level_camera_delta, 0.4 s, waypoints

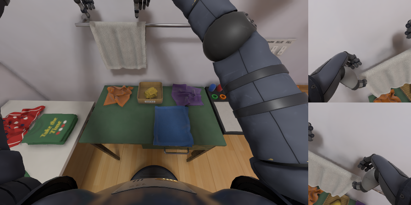R -74 104 599, -17 95 25, 2 -26 97, 48, tips 15 15 125, 21 78 125, 4 78 125, -13 79 122, -28 81 109. L -286 104 603, 18 95 25, -2 26 -97, 48, tips 14 -15 124, 21 -78 126, 4 -78 125, -12 -79 122, -28 -81 110. Base. Head 0 52. Camera 1456, 0 79 62, 100 0 0

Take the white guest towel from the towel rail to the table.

R500552516500500500501t500499500m500501500r500500500l500500500 L501552516500500500499t500500500i500500500m500500500r500500500l500501500 E501500
